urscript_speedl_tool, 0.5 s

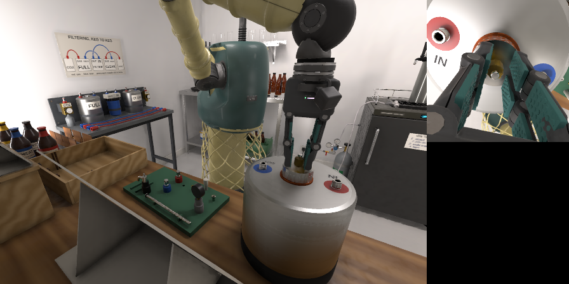R 170 173 350, 0 100 -1, -92 0 38, 23. Camera 1219, 0 38 93, 100 1 0

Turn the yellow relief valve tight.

speedl(in_tool([-0.002, 0.000, 0.000, 0.00, 0.01, -1.78]), a=5)
rq_move(203)
